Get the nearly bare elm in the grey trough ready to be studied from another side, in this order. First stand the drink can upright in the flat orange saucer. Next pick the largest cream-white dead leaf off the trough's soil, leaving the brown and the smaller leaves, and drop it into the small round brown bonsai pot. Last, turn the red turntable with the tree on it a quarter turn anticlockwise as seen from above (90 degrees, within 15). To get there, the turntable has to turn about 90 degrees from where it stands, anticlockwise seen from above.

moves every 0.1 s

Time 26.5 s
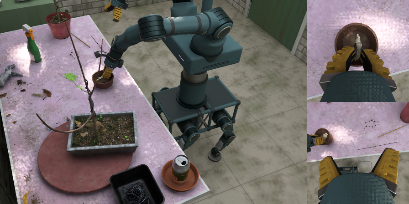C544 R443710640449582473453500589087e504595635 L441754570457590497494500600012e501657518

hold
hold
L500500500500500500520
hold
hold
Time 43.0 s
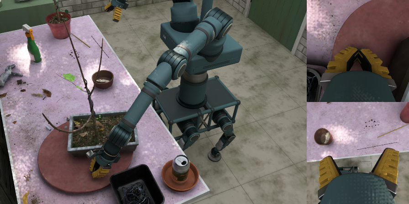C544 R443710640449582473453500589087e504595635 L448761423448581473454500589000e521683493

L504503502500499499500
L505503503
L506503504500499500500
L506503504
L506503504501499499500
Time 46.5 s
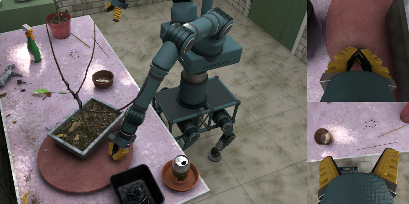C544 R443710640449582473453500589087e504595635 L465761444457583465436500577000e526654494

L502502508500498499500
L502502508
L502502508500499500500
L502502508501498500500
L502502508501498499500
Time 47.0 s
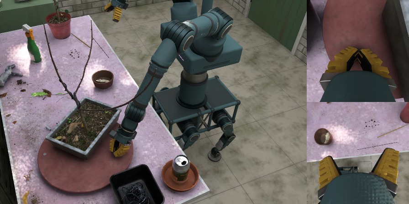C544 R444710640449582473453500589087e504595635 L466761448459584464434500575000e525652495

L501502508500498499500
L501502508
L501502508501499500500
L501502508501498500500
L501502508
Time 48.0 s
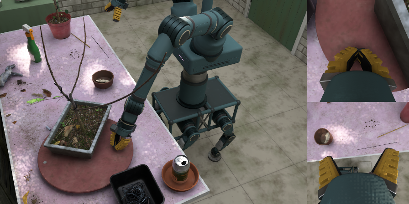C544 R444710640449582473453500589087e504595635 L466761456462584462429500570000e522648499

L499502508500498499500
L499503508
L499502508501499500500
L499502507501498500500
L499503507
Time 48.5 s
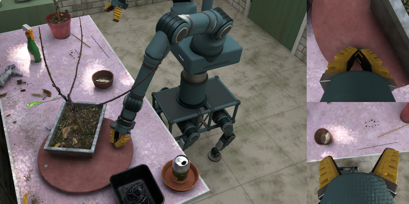C544 R444710640449582473453500589087e504595635 L465761460463584461427500568000e520647501

L498502507500499499500
L498502507500499499500
L499503506500499500500
L499502505501499500500
L500502504
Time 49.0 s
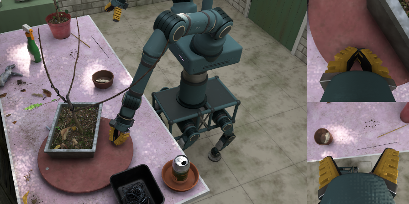C544 R444710640449582473453500589087e504595635 L464761463464585460425500567000e518647503

L499503505
L500502504500499500500
L500502503
L500503502
hold
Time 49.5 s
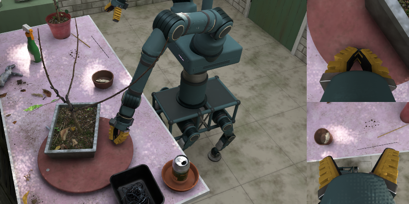C544 R443710640449582473453500589087e504595635 L464761464465584460425500566000e517646504

L500502502
hold
hold
hold
hold
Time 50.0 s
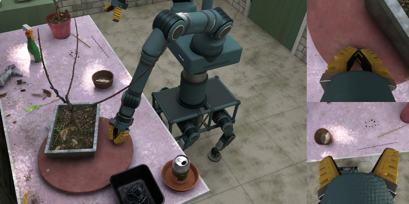C544 R443710640449582473453500589087e504595635 L463761464465584460425500566000e517646504

L500501501
L501498501
L503492502
L505485504500500500507
L510477508
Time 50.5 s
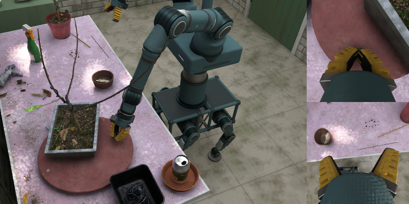C544 R443710640449582473453500589087e504595635 L465757466465585460425500566000e518643505

L515473513500501499521
L519470520500502499500
L521470527501504499540
L522471532501505499533
L523472535501506499529
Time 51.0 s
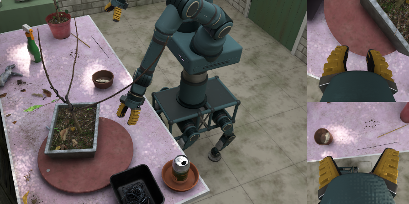C544 R443710640449582473453500589087e504595635 L476741480463585463429500571051e529625509

L523472535501506499500
L523472534501505499520
L522474532501505499500
L519477529502505499507e520475518
L513484521
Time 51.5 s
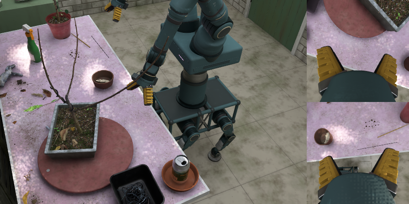C544 R443710640449582473453500589087e504595635 L488727497461587468436500577087e542609517

L508490513501502499500
L504496505
hold
hold
hold
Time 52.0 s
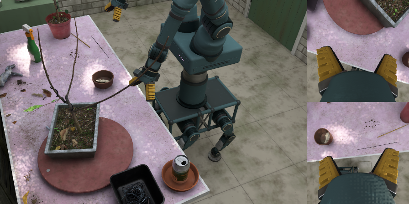C544 R443710640449582473453500589087e504595635 L489725499462587469437500578087e544606519

hold
hold
hold
hold
hold
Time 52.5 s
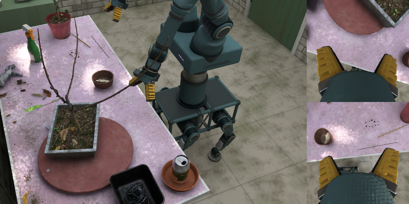C544 R443710640449582473453500589087e504595635 L489725499462587469437500578087e544606519

hold
hold
hold
hold
hold
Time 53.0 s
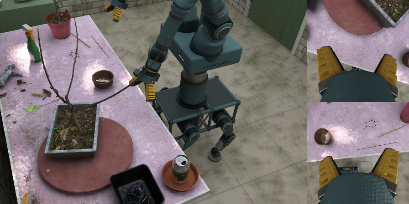C544 R443710640449582473453500589087e504595635 L489725499462587469437500578087e544606519

hold
hold
hold
hold
hold
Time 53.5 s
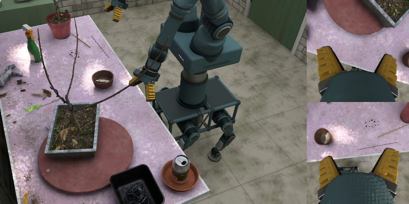C544 R443710640449582473453500589087e504595635 L489725499462587469437500578087e544606519

done
